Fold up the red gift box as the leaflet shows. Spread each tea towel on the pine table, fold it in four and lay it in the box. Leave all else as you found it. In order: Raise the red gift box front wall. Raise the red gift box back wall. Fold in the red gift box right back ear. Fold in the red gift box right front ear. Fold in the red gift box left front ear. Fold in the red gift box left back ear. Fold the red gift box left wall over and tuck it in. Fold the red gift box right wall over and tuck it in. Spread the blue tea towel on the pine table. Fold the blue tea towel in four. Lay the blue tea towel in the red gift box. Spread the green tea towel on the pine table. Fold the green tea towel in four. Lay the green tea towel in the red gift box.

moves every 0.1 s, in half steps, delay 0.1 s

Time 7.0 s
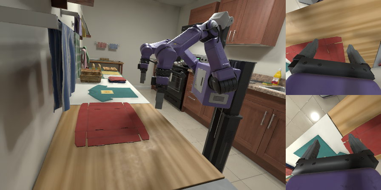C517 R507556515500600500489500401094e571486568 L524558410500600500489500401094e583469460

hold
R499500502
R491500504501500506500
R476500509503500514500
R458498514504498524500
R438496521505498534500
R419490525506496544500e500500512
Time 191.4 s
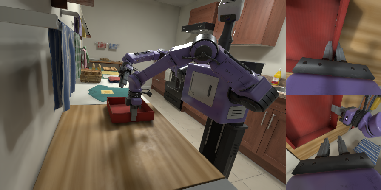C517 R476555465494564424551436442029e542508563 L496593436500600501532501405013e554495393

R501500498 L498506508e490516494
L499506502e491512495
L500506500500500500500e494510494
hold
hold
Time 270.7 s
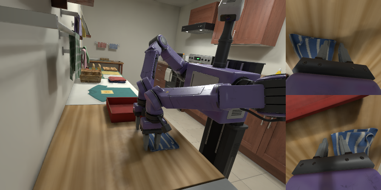C517 R509596419503600501597497523037e523491483 L519596381503600502403504477035e578516329

R503502502501502498490 L503502499500500500492
R503502502500500496500e494508506 L504502500499500497500
R504502500500500496496e493508507 L506502501499500497496
R506502501 L506502501500500496500
R506502501502500497496 L506502501502500497495
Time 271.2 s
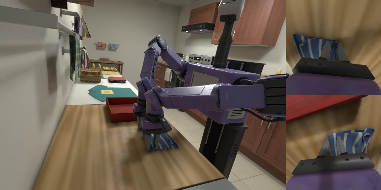C517 R510596419505600502597494523023e522492484 L519596381505600502403505477023e578516329

R508502502 L507502500
R508502502502500497494 L507502500501500498495
R508502502 L507502500500500496500
R508502502500500496495 L506502501500500496495
L506502501
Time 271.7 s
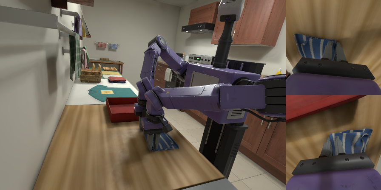C517 R511596419507600502597492523012e522492484 L521596381507600503403507477010e578516329

R508504502502500497494 L509502501500502496495
R508504502502500497494 L509502501500502496495
L507502500
R505506503502500497500
hold
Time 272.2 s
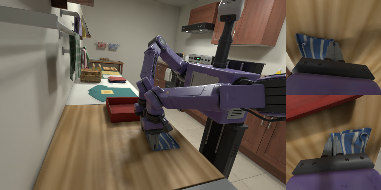C517 R512596420509600503597491523008e522492485 L522596382509600503403509478004e578516329

R502506504
hold
hold
R502494504499500502500 L503490499499500502500e505504496
R504482505500500504500 L504478500498500503500
R509468505499500506500 L509462501499500506500
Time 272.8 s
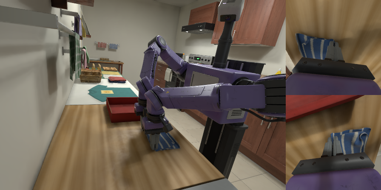C517 R513595420509600502597491523006e523491485 L522595382508600503403509477004e579516328

R509456505499500509500 L509452501498500508500
R509448505498500511500 L511448502496500510500
R509446505498500511500 L510446504496500510500
R507452504496500510500 L508450502496500510500
R507458504498500508500 L506458501496500507500
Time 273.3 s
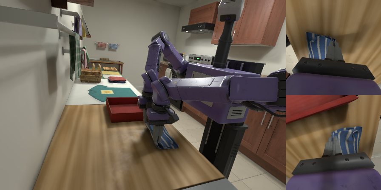C517 R515585421502600501597498523005e528484489 L524585382502600501403502477003e584511327

L503472502
R502486501 L502486501
hold
hold
hold
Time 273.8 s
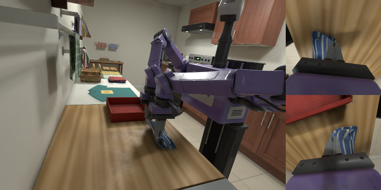C517 R515582421500600500597500523005e530481490 L524582383500600500403500477003e585509327

hold
R503488502 L503488502
R505476503 L506476501
R509458505e510486522 L510458504e514488497
R515446507 L511446505
R515434509 L515434507
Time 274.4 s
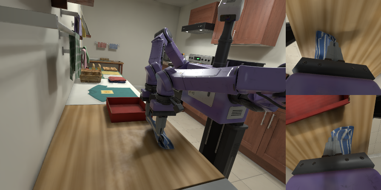C517 R516576421500600500597500523005e531479493 L526576383500600500403500477003e587507327

R514426511 L514426508500500500500
R512422512 L513422510
R509420512 L510420511
R504422517 L507420516e508466514
R499420521 L504420521500498500500e502464520
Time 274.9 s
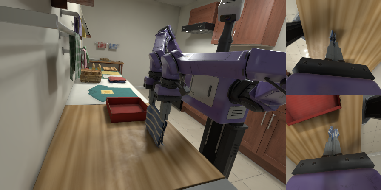C517 R519560424500600500597500523004e536474499 L528560385499600500403500477003e590500329

R494420532500498500500 L497420531e493460526
R490422543 L493422542e485456535
R486430553 L489428552498498499500e478454543
R483438558503498499500 L488440558e473458547
R482454559503498499500 L484454561e471464548
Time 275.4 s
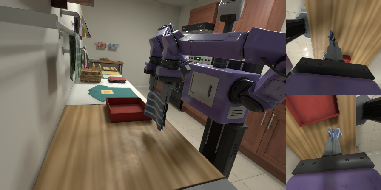C517 R517545432500600499597500524004e541471510 L527545394500600500403500476003e587492336

R480468563503496499500 L483468562500498500500e466470547
R478478566 L481478566
R475484571e500514566 L479484572500496500500
R474486576500498500500e489528575 L478488578
R471488581500498500500e487536579 L476490581
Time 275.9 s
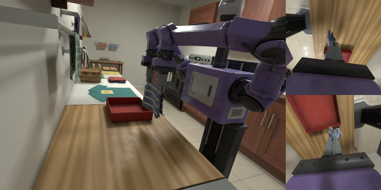C517 R512540446500600500597500526004e541473523 L523540408500600500403500474003e580486346

R472490584e488540580 L474492585500498500500
R471492585502496501500e489546578 L473494586
R471494585e494546574 L474496585502496501500
R469496584e494552571 L474498585
R470498583503498499500e496554568 L474500585502496501500
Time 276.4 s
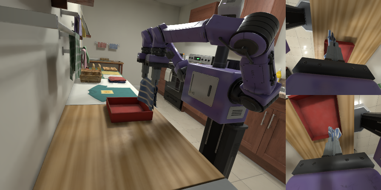C517 R506538463500600499596500528004e540482540 L517538425500600500404500472003e571483360

R468502582503496499500 L475502583
R468504582 L475504583500496500500
R470508580500496500500e506552555 L473508582
R471510578500496500500e502560553 L474512580500496500500
R471514574502496501500e501560548 L474516576502496501500
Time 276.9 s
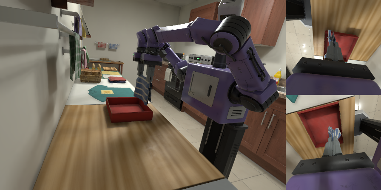C517 R500539479500600499595500530004e540493553 L512539442500600500405500470003e564483377

R475520564 L478524566
R479526553 L482528552
R486528538 L486530538
R490524527 L489526526
R495516516 L493520515
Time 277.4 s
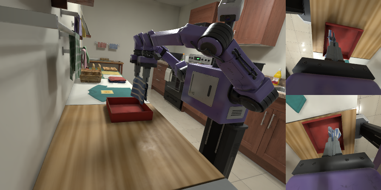C517 R495544490500600500595500531004e541502559 L508543453500600500405500469003e560487387

hold
hold
hold
hold
R500500500
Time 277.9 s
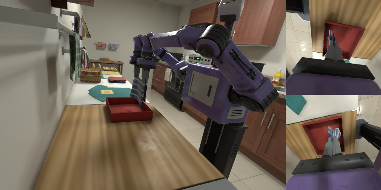C517 R495545491500600500595500531004e541503560 L508545454500600501405500469003e560487387

hold
hold
hold
hold
hold
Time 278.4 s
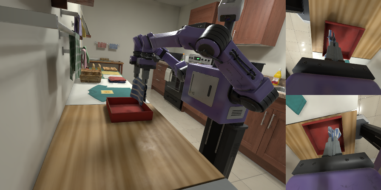C517 R495545491500600500595500531004e541503560 L508545454500600501405500469003e560487387

hold
hold
hold
hold
R502506501501498498500 L503506499
R506514501500498496500 L506512501499500497500
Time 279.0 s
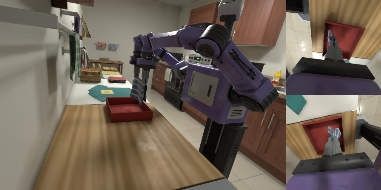C517 R495545491500600500595500531004e541503560 L508545454500600501405500469003e560487387

R510524504501500494500 L508524502501500494500e489514495
R511532505502500492500 L511532505501500491500e486518496
R511540505504500490500 L512540503502500489500e484522492
R512546503505500489500 L512546503503500488500
R510548504505500489500 L511550502506498487500
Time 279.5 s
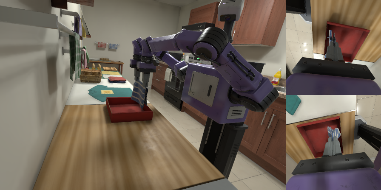C517 R497552492506600502595494531004e540505560 L510552454505600502405506469003e557491386

R508550502506500487500 L508550502506498487500
R503552502504500486500 L504552500504500486500
R500552500504500486500 L500550500504500486500
R494542499504500490500 L493544496
R484532495501500494500 L483532494502500492500
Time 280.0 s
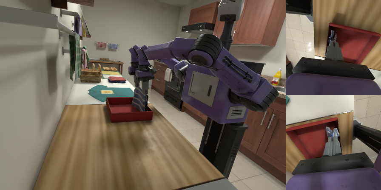C517 R498562492515599505594484531004e537506558 L510562455515599505406516469003e554497386

R471522489502500497500 L470522488
R457516485 L458516484
R449514483500500500500e469496467 L449516483
R447516484 L448516482499500502500
R449520483498500503500 L449520483500500504500
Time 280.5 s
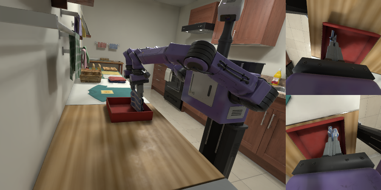C517 R490566489517598506593482531004e531504552 L502566452517598506407518469003e551502389

R453522485 L453522485499500506500
R456526484499500506500 L457526485499500506500
R457528485499500506500 L460530485
R461532488499500506500 L462534486499500506500e488530509
R464536490499500506500 L463536487e489532507
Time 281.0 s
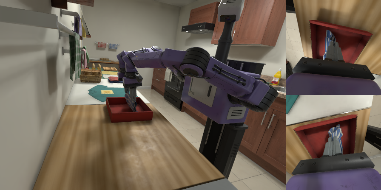C517 R480572486514599505594485531004e526505547 L493572449514599505406514469003e549508391

R469540490498500508500 L467540489499500506500e490530508
R469542490 L470542491497500505500e494530510
R470544491498500508500 L473542490496500507500e492530509
R472544492 L473544490e495530509
R475544491499500506500 L473544490499500506500
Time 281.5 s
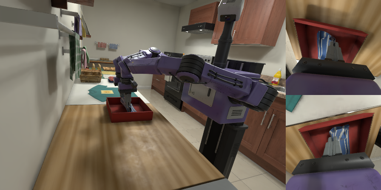C517 R474581484510599503594489531004e523508544 L487580447510599503406510469003e547514393

R475544491499500506500 L475546491499500506500
R476546493499500506500 L476546493499500506500
R478546494499500506500e488524493 L479546492499500506500
R483542494499500506500 L481542493
R484538495 L484538495500500504500
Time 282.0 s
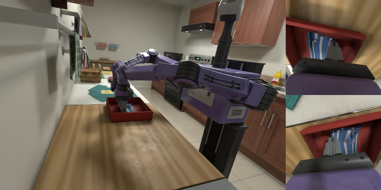C517 R469590482507600503595493531004e519512541 L482590445507600502405507469003e546520395

R489530495498500503500 L489530495
R492522498 L492522498498500503500
R497514498499500502500 L495512497
hold
hold
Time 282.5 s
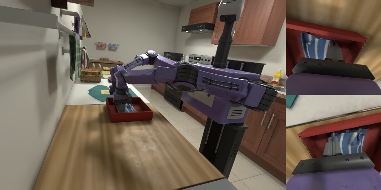C517 R468594482505600502595495531005e518514540 L480593445504600502405505469003e546523397

hold
hold
R496502500499500502500 L498506499499500502505
R494502499500500504510 L497504498499500502511
R492500498 L493502496498500503500
R492498498499500506509 L490496496497500505507
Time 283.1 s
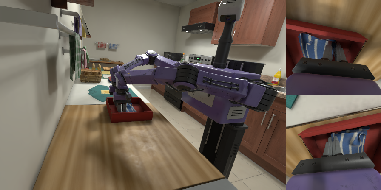C517 R467594482504600501595496531015e518514540 L480594444503600502405504469014e546523396

R492494498499500506500 L492494498499500506500
R490494496498500508504 L492494498498500508505
R489490495495500511500 L489490495497500512500
R484484495495500516500 L487484494495500516500
R492474498 L494474499495502511500
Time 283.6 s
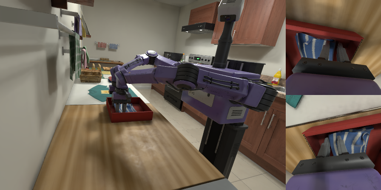C517 R465593481498600500595502531026e519513542 L478593444498600500405498469026e546520396

R500466500499500506503 L505466503497506505500
R510458504500500500500 L520458510500510500500
R512452507500500496500 L528454515502512497503
R513444510e513486513 L539454521501514494500
R512440512501500494503e513486510 L544456527501514494500
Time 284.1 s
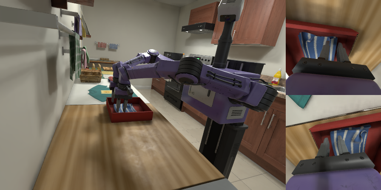C517 R465585482495600499595505531029e522510544 L480585445495600499404495474029e547513394

R510440514501500494500e511486509 L549462530501514494500
R509442512501500494500 L549468530501514494500e505478491
R507448511503500495500 L544474527501512494500
R505456510 L539480524500510496500
R504472509502498497500 L526486516500508496500
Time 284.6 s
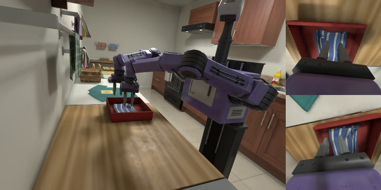C517 R467573484499600499595501531032e524507546 L489578451499600500401499483029e549508392

L514494508
R501496503 L504498505
L502500501500500500500
hold
hold
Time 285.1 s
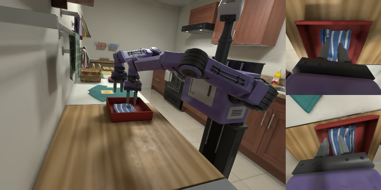C517 R468571485500600500595500532032e525507546 L492577453500600500401500486029e549507392

L500500500
R503502499 L499502502500502500497
R510508499 L499506502500506500500
R516516501500502500493 L497512501500510500496
R525524501 L496516502500514500500
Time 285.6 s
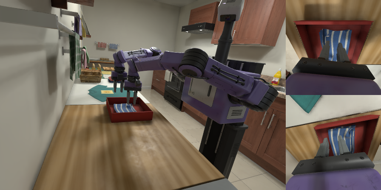C517 R468572485500600500595500532032e525507547 L492577453500600500401500487022e549508393

R529532502500500500492 L496522502500518500494
R534540502 L496528502500522500500
R534546502500500500493 L496534502500524500494
R532550501 L499536502500526500500
R528550501500500500497 L499538502500526500497
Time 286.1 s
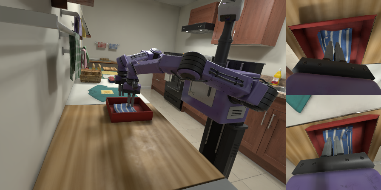C517 R474579486500600500595500531010e527510550 L491583453500600500400500501010e547512393

R523552500 L500540500500524500500
R521550501500500500495 L500540500500520500495
R515548502e497522505 L503538499500516500500
R511540502 L504532498500512500500
R506532501 L504526498500510500500
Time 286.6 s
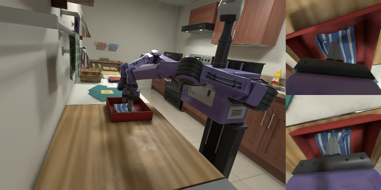C517 R479589486500600500595500531000e526513551 L491591453500600500401500517000e546516393

R511522502 L508518495e497510489
R518514504 L518512494e498504480
R526508507 L526508492502502501500e501492472
R530504509 L532504489e502484471
R531504510 L534504490e503480476
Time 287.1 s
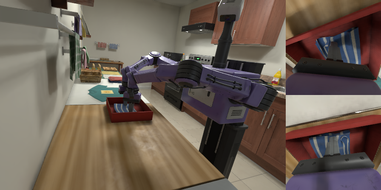C517 R482593487500600500595500531000e528515554 L494594452500600500402500520000e546516389

R531502510 L534502490e503484476
R530502509 L532502494
R530502509 L532500494
R524504507 L526502495
R516506505 L517504496
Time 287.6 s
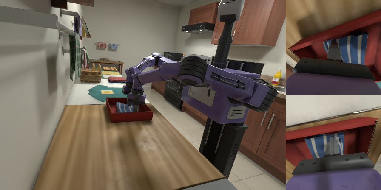C517 R488594489500600500595500531000e531517558 L501595451500600501402499520000e547513385

R508508502 L507506497
R502508501 L503508499
R500508500 L500508500
hold
hold
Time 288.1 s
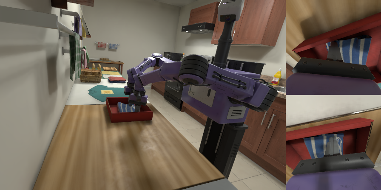C517 R490595489500600500595500531000e531517558 L502596450500600501402500520000e547513385

L500502500
hold
hold
R500490500 L500490500
R499476502500500500510 L500476500498498499510
R497456501500500500506 L501458498500496500506
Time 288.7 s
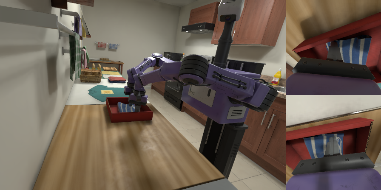C517 R489594489500600500595500531010e532517558 L502594450500600500402500520000e547512385

R498438499498500499500 L502442497500494500508
R495428497493502500500 L501432494505492503500e512466477
R491424495487504502507 L500428493513490506504e515466460
R484426492477508502500 L494426487521486508500e519470439
R476428493471512501503 L489426479527484510500
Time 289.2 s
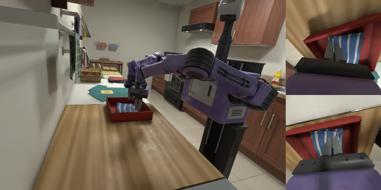C517 R488580488499600494596503529008e535515561 L502581449497600506401496514009e550506379

R469430493467514501500 L484428469533482511500
R462432493466514502500 L477430460535482512504
R453436492465514504500 L473432453535482512500
R448440494465514504505 L469434448535482512503
R445442494463514503500 L468438445535482512500
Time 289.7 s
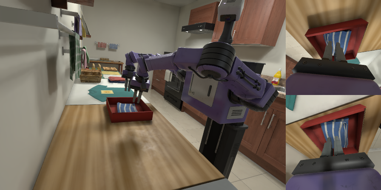C517 R480566487496595470598510518016e540518565 L497567441486595528401486499016e557502361

R445444494463514503503 L466442444535482512503
R448448494463514503500 L465446446535482512500e537524422
R449450492465514504500 L466448448535482512500
R450454493465514504500 L466450448535482512500
R451454491465514504503 L467450447535482512503
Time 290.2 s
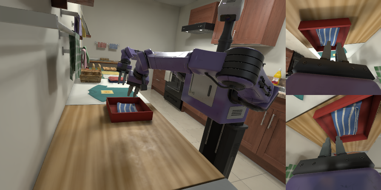C517 R469556486490585448599515505019e541519565 L490555430473584548404479482019e565506345

R453454492463514503500 L468450445535482512500
R453452492463514503500 L468450445535482512500
R453454492463514503500 L467452442535482512500
R451456491463514503503 L466454441535482512503
R451458491465514504500 L463454442534482514500
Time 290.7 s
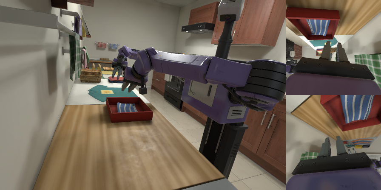C517 R459546484483568429598516491025e540520566 L484545419460567562409478465025e573512334

R451460491465514504500 L462458444534482514500
R450464490465514504500 L457462448534482514500e522544471
R448468489463514503503 L455466451535482512503
R446474488463514503500 L449472457535482512500
R446478485463514503500 L446476462535482512500
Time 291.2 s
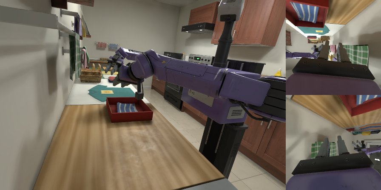C517 R449539482474548416597514478028e538520564 L475538408446547570417481448028e577520329

R443484481463514503500 L441484470535482512500
R444488477463514503504 L437488473534482514503
R440490472465514504500 L431490474534480514500
R439492465465514504500 L427492474534480514500
R438494459464514501500 L422492473535480512500
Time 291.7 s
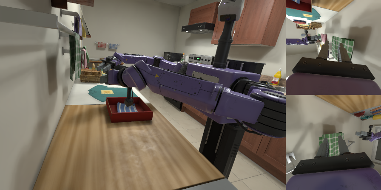C517 R437536477465525410594509466032e533522560 L462535403434524571426488434031e574529329

R437494457464514501503 L421492472535482512500
R440496456466514502500 L425494473532484513500
R447496460470512503500 L433496475529484511503
R460498466477510502500 L446496481523488509500
R471496475483508501500 L460496485517490506500
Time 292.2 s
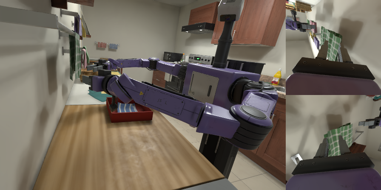C517 R425536469457505410590501457035e525526553 L447534397425504566434498425034e568541336

R483498482 L476496493
R491498492494504501500 L489498495505496503500
hold
hold
hold
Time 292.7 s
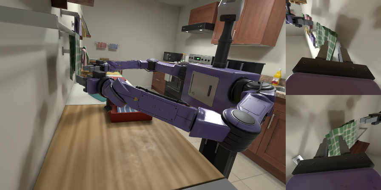C517 R423535466455500411589500455035e523527551 L444533396423500564436500423034e566544338

R498500496500498500500 L497498505500504500500
R495500490 L489498510500508500500
R492500483500496500500 L483496516500512500500
R489500479500496500500 L480496518500516500500
R488500478500494500500 L478496520500518500500
